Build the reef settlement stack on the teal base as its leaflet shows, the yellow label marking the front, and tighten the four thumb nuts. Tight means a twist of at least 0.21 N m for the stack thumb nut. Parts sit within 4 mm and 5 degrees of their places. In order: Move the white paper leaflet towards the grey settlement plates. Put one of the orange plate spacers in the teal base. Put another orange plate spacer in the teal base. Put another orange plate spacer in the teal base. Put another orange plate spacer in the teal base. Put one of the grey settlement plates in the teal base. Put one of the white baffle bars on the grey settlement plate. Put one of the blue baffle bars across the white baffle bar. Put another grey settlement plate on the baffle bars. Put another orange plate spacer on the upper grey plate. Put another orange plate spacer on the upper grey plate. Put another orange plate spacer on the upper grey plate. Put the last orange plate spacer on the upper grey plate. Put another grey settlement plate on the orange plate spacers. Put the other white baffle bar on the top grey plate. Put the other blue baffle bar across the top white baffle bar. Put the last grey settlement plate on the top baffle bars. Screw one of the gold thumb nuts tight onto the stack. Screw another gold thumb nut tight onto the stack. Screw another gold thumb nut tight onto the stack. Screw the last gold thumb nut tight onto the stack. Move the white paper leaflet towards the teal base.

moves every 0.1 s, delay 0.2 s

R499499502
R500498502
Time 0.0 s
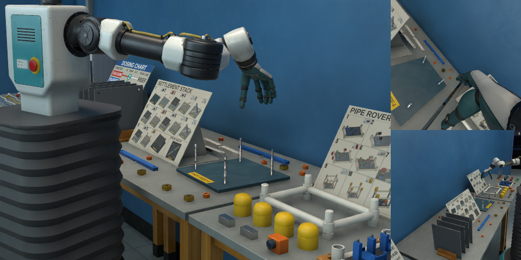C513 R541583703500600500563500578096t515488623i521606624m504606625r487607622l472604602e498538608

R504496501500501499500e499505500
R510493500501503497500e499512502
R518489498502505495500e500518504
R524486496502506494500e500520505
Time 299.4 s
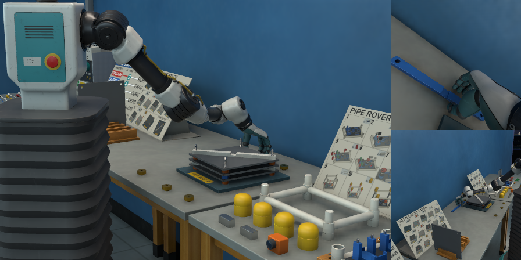C513 R552651793500600500587500549036t515521625i521572625m504572625r488573622l473575609e483586717

hold
R499500499
R499501499t500505500i500495500m500495500r500495500l500496500
hold
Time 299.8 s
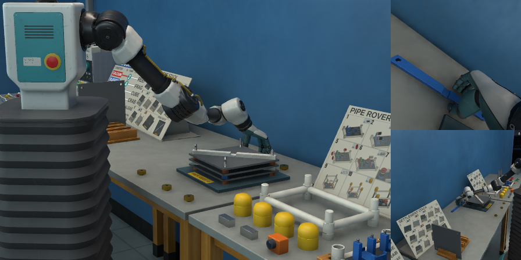C513 R552651793500600500587500549035t515522625i521572625m504572625r488573622l473575609e483586717

Rt500506500i500495500r500495500l500495500
Rt500507499i500495500m500495500r500495500l500495500
Rt500507499i500495500r500495500l500495500
Rt500508499i500495500m500495500r500495500l500495500
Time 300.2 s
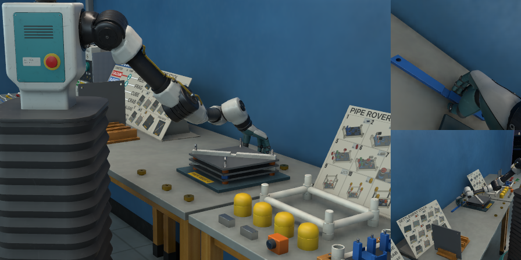C513 R552651793500600500587500549029t515523625i521567625m504567625r488567622l473570609e483586718

Ri500495500m500495500r500495500l500495500
Rt500505500i500495500m500495500r500495500l500495500
Rt501500500i500494500m500495500r500494500l500495500
Ri500493500m500501500r500500499l500495500
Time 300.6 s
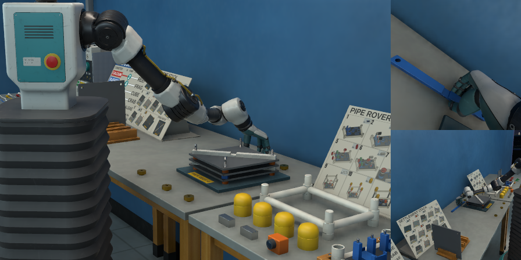C513 R552651793500600500587500549018t515528625i521562626m504561626r487561622l473563609e483586718

Rt500505499i500497499m500499499r500498499l500495500
Rt500511498i499497498m500499499
Rt501515496i499495497m500497499r500499500
Ri499494498m500497499
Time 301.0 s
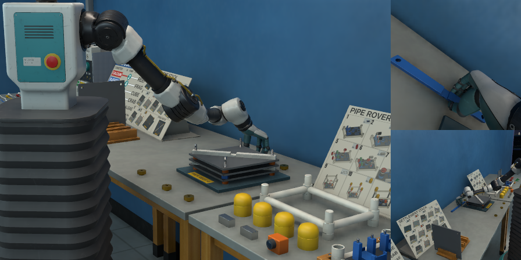C513 R552651793500600500587500549017t515528625i521560626m504560625r487559622l473557609e483586717

R499498499i500493498m500496499r500498499
R499485499
R497470500t500512497
R492456505500501500500
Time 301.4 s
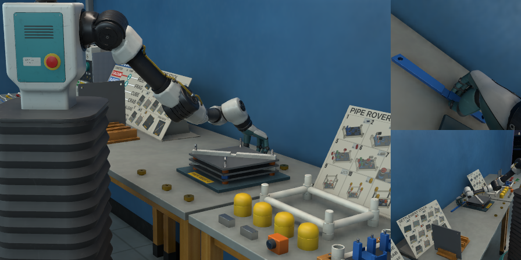C513 R552651793500600500587500549015t515530624i521560626m504560625r487559622l473556609e483586717

R484453509500502500500
R477455511500503500500
R473458512500504500500
R470460511500504500500
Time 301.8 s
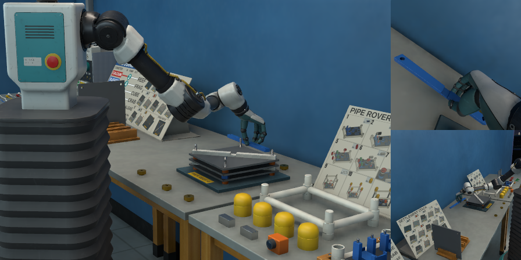C513 R547633796500600500588500547015t516530624i521560626m504560625r487559621l473556609e487584712

R467461509499503500500
R463465504499504500500
R459469499500507500500
R456477493500509500500
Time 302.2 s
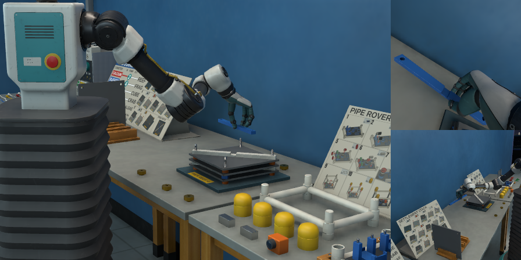C513 R534618800501600499591499542015t516530624i521560626m504560625r487559621l473556609e485585714

R455482489500510500500
R457486488500509501500t498512497r501499500
R463489489500508501500
R478493493
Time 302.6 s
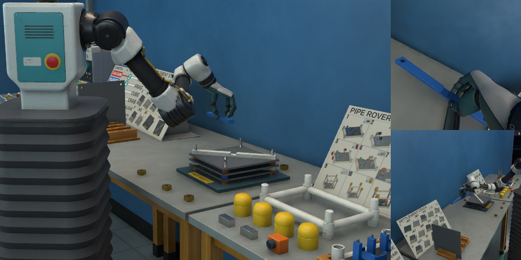C513 R519612797501600500595499531015t515530624i521560626m504560625r487559621l473556609e480590714

R491497497
hold
R499499499500500501500
hold
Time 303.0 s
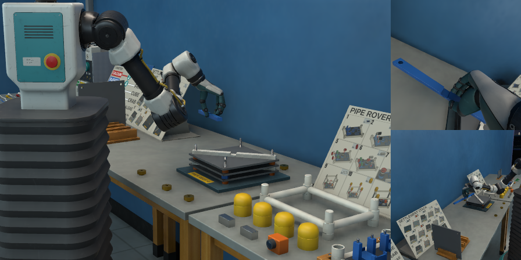C513 R512610795501600500596500526016t514529625i521560626m504560625r488559622l473556609e474593715

hold
B500502499
B502506494
B505513488
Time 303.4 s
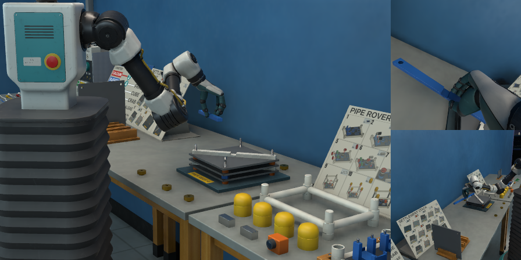C513 R512610794500600500596500526016t514529625i521560626m504560625r488559622l473556609e475593714

R497497501 B507521482
B509528476
B512535469
B514541464
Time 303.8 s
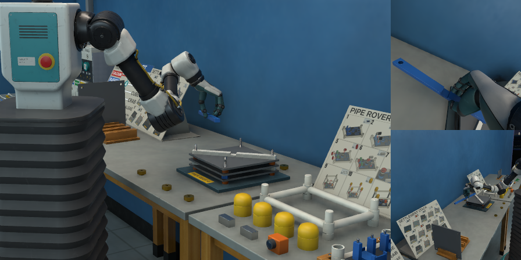C513 R509610791500600500598500521016t514529625i521560626m504560625r488559622l473556609e467593714

B516546459
B518551454
B520556449
B522559447
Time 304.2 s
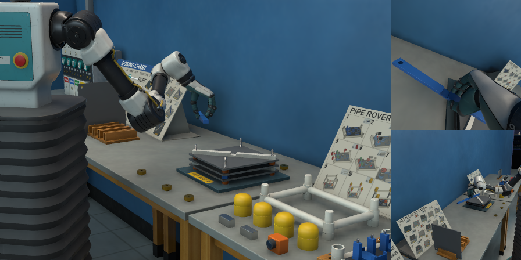C513 R502610784500600500599500511016t514529625i521560626m504560625r488559622l473556609e456593712

B523563444
Rt501512497m501496498 B524566440
B525567439
B526568439
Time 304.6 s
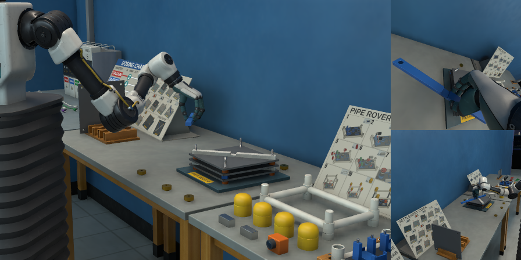C513 R489610774500600500600500493016t514529625i521560626m504560625r488559622l473556609e428593712

B526570438
B525568439
B525567439
B524564441
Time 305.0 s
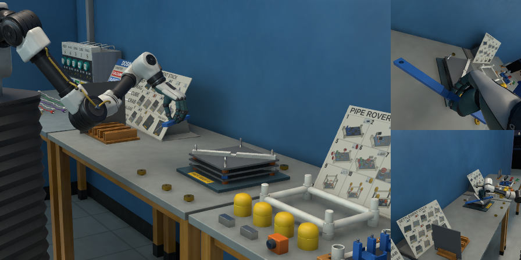C513 R476610768500600500597500477016t515529625i521560626m505560625r488559622l473556609e409593715

B523562444
B522559448
B520555451
B518550455
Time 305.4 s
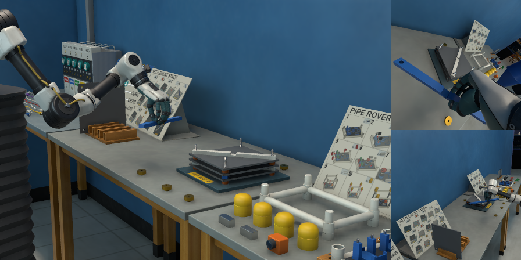C513 R460610763500600500591500459016t515529625i521560626m505560625r488559622l473556609e381593725

B516545459
B513539464
B511533471
B509527476
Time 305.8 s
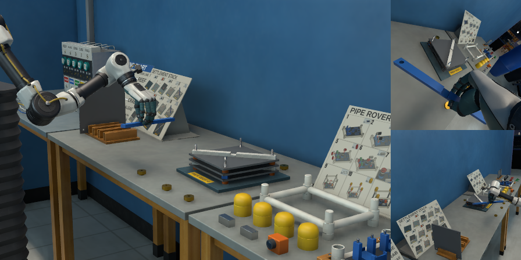C513 R449610762500600500585500448016t515529625i521560626m505560625r488559622l473556609e366593733

B507520482
B504513489
hold
hold
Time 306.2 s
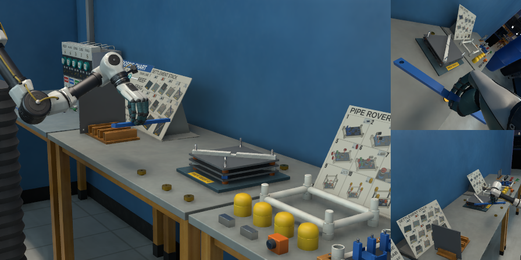C513 R445610762500600500582500443016t515529625i521560626m505560625r488559622l473556609e361593737

hold
hold
hold
hold
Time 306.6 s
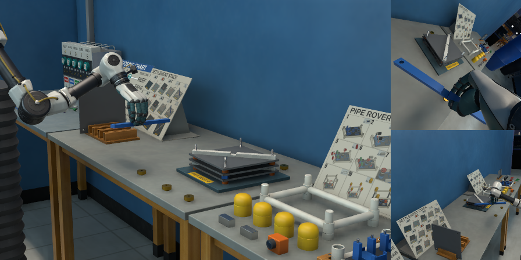C513 R445610761500600500582500443016t515529625i521560626m505560625r488559622l473556609e360593738

hold
hold
hold
R490511500500505500500
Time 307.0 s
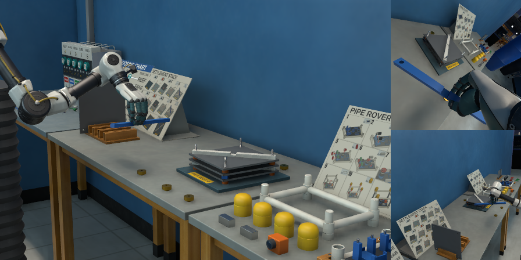C513 R444610762500600500582500443016t515529625i521560626m505560625r488559622l473556609e359593739

R481525501500510501500
R474536502500514501500
R472539502500515500500
R470542502500515499500
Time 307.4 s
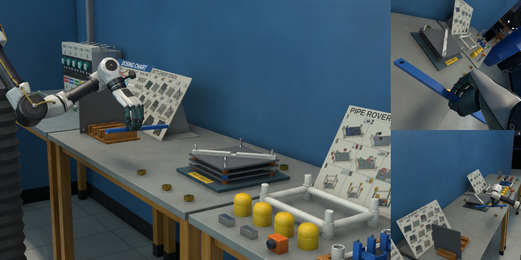C513 R439619762499600500575501434015t515529625i521560626m505560625r488559622l473556609e354597741

R470542502500515498500
R473540501500513499500
R478538501500510500500
R487535501
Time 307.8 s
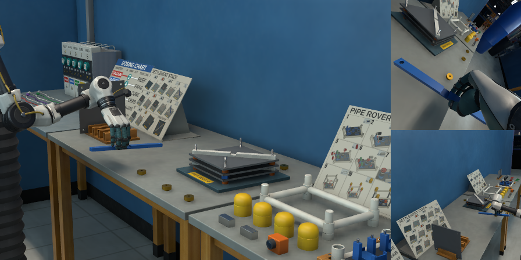C513 R427636763501600500560500420016t515529625i521560626m505560625r488559622l473556609e341604745

R494531501
R498523500500500500500
R499515500
R499507501
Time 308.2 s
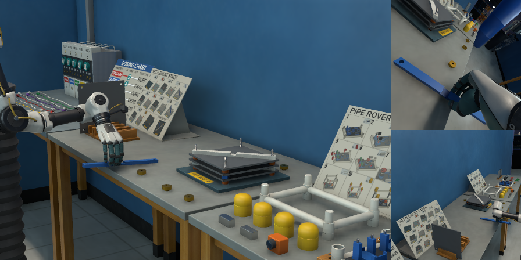C513 R424650763500600500556500417015t515529625i521560626m505560625r488559622l473556609e337605748

R499501501
hold
hold
R499500501
R499499501t500509498i500495499m500497499
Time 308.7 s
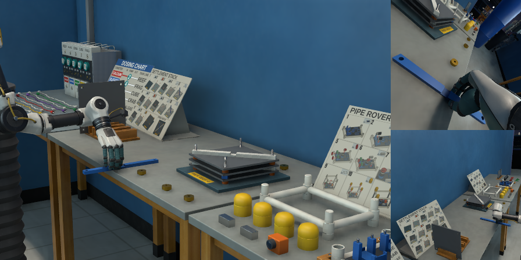C513 R424651762500600500556500417016t515529625i521560626m505560625r488559622l473556609e337605748

Rt500503500i500498500m500499500r500499500
Rt500499500i500501500m500501500r500501500l500501500
Rt500497500i500503500m500503500r500503500l500504500
Rt500495500i500505500m500505500r500504500l500506500
Rt500490499i500513499m500512500r500513500l500516500
Rt500490499i499514499m500510500r500510500
Rt500494500i499513499r500508500l500511500
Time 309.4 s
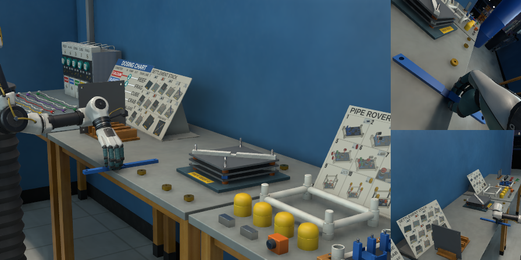C513 R424651763500600500556500417027t515523625i522565626m505566625r488565622l473564610e337605748

Rt500501500i499503500
Ri500498500m499501500
R498498500t500503500i500496500
R491498495500502500500t500505500i500501500m500499500
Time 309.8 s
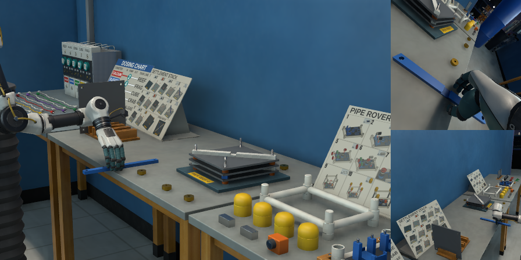C513 R424651763500600500556500417039t515519624i521575625m504572625r488573622l473575610e337605748

R482499489500503500500t501509499i500499500m500498500
R477499486500503500500t500501500i500498500m501500500
R476499486500503500500t500497500m500501500
R478499488
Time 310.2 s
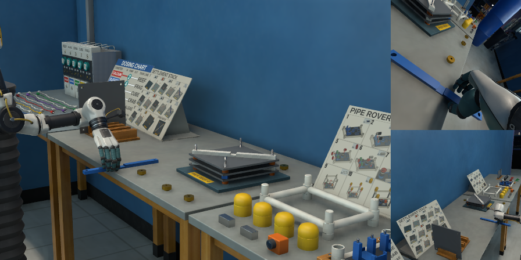C513 R418651759500600500554500416031t516526624i521573625m504571625r488573622l473575610e332606743

R482500490
R489500495
hold
hold
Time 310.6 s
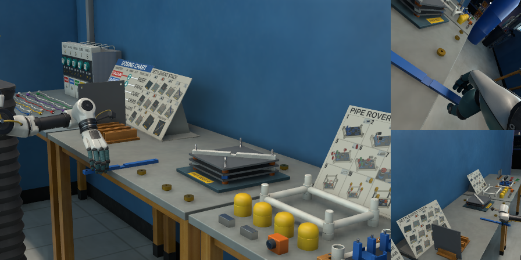C513 R411652755500600500552500415036t515521624i521572625m504573625r488573622l473575610e326606738

hold
hold
hold
R501499501
hold
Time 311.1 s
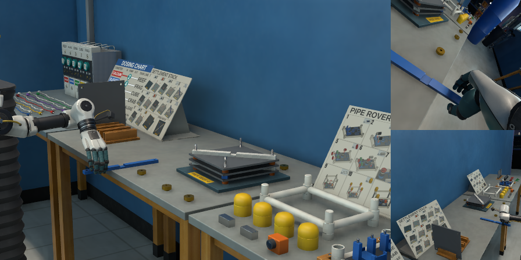C513 R411652755500600500552500415036t515521624i521572625m504573625r488573622l473575610e326606738

hold
hold
Rt500505500i500496500m500495500r500495500l500496500
hold
Rm500495500r500495500
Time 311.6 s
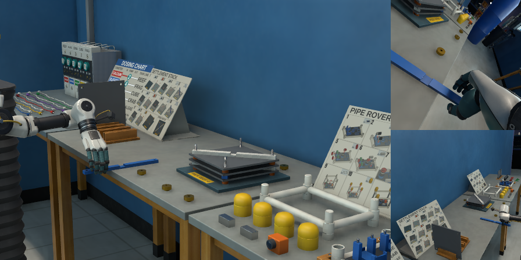C513 R411652755500600500552500415036t515521624i521572625m504572625r488573622l473575610e327606738

Rt500504500i500496500m500495500r500494500l500495500
Rm500495500r500495500
Rt500504500i500496500m500495500r500494500l500495500
Rt500504500i500496500m500495500r500494500l500495500
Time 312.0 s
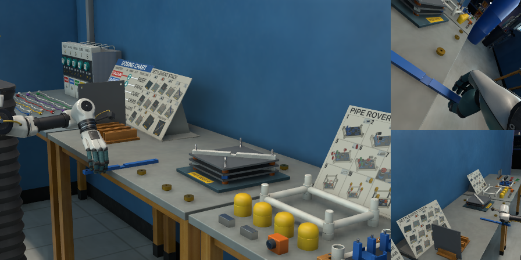C513 R411652755500600500552500415023t515527624i521566625m504565625r488564622l473568610e327606738

Rt500504500i500496500m500495500r500494500l500494500
Rt500499500i500496500m500495500r500500499l500494500
Ri500496501m500500499r500501499l500494500
Ri500496500m500501499l500494500
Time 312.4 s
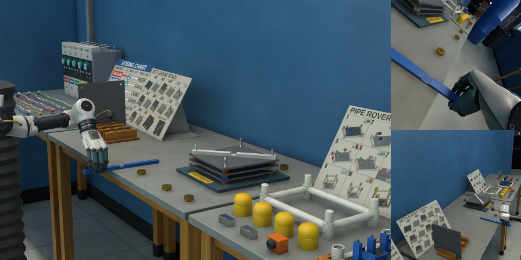C513 R411652755500600500552500415018t516528625i521562625m504560626r488559622l473561610e327606738

Rt499503500i501500500m500498500l500497500
Rt500509498i500498498m500496499
Rt501514497i500495498m500495499r500499500
Rt501516495i499492497m500495498
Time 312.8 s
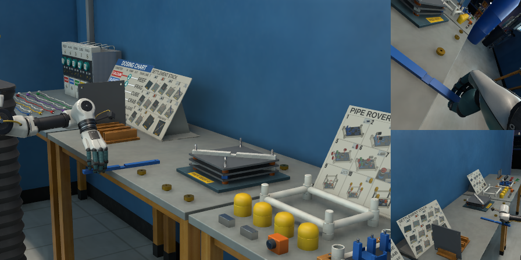C513 R411652755500600500552500415017t515528625i521561625m504559626r488561621l473556610e327606738

R500497500505500503500
R501495498511500507500t501515496m500494498r500499500l500499500
R502495497515500509500
R502497497516500510500
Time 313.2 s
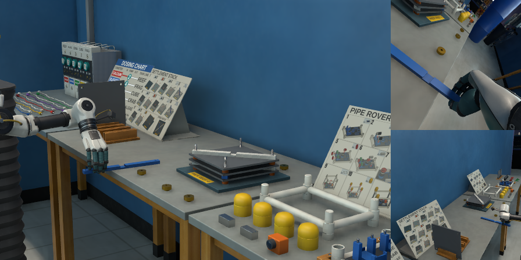C513 R411651755496600507552509415015t516530624i520560625m504560626r488560621l473556610e329604734

R501498497517500510500
R501497497517500510500
R501497498517500511500
R501497498517500511500
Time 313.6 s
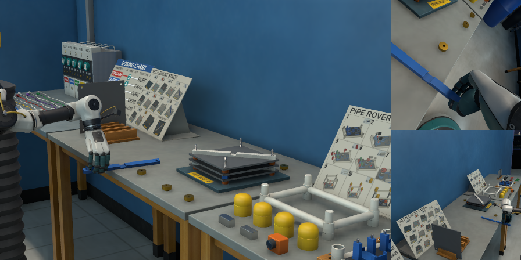C513 R411651754484595527550532419015t516530624i520560625m503559626r488560621l473555610e335599722

R501499498517500511500
R502500498516500510500
R502501497516500510500
R502500498517500510500
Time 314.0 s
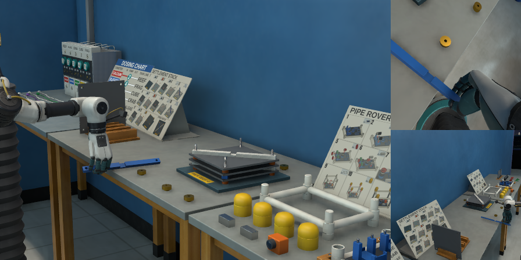C513 R411651754469580551542559431015t516530624i520560625m503559626r488560621l473555610e345584705

R501501498517500510500t500514496m501493497r500499500
R501501498517500510500
R501502498516500510500
R501502498516500510500
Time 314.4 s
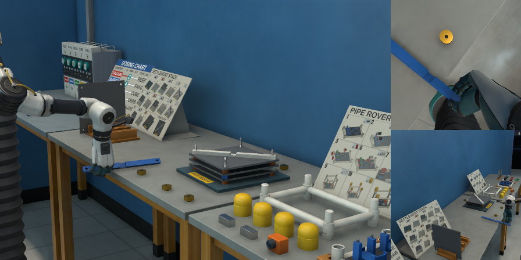C513 R412651754460564566533577446015t516530624i520560625m504559626r488559622l473555610e350577702

R501503499517500510500
R501503499516500510500i500492498r500498499
R500503500515500510500
R499503500514500509500
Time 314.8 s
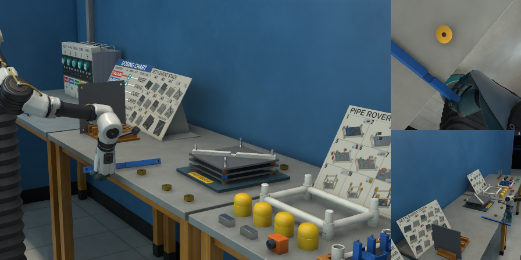C513 R412652753452537579519593468015t515530624i520560625m504560626r488560622l473555610e355578706

R499501501509500505500
hold
hold
hold
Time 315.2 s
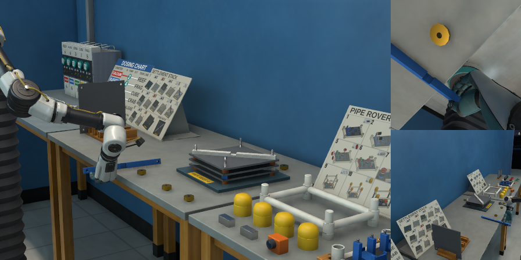C513 R412652753450522584512598482015t515529624i521560625m504559626r487560622l473555610e359580712

hold
hold
R498498500
hold
hold
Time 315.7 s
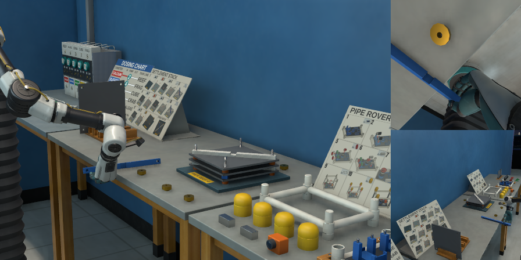C513 R412652753450522583512598481015t515529624i521560625m504559626r487560622l473555610e359580712

hold
Rt501507498i500497499m500496498r500499500
Rt499500500i500499500m500499500r500500501
Rt500498500i500502500m500502500r500502500l500502500
Rt500496500i500504500m500505500r500504500l500505500
Rt500491499i500512499m500509499r500508499l499514500
Rt500488500i500518500m500514499r500512500l500518500
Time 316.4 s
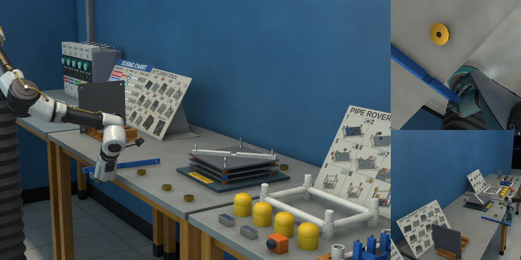C513 R412652753449522583512597481019t515527625i521561625m504561626r487561622l473556610e359580712

Rt500492500i500513500m500513500r500511500l500514500
R499498501i500506500m500508500r500510500l500511499
hold
Ri500499500
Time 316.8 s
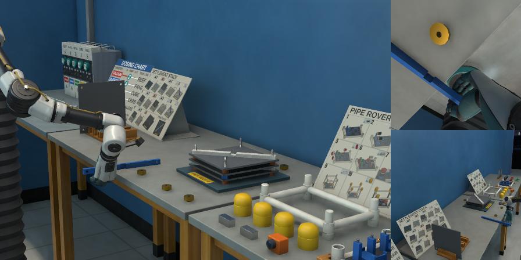C513 R412652753449522583512597481045t515516624i521578625m504576626r487575622l473576610e359580712

hold
hold
R504495493
R508492486
R511491482
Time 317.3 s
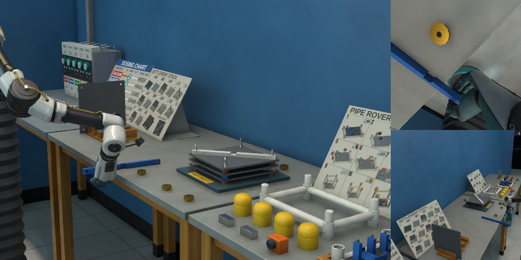C513 R412652753449522583512598481046t515516624i521577625m504577625r487578622l472579609e359580712

R510489482
R508479486
R506467491t500506500i500495500m500495500r500495500l500494500
R505457495495499498500
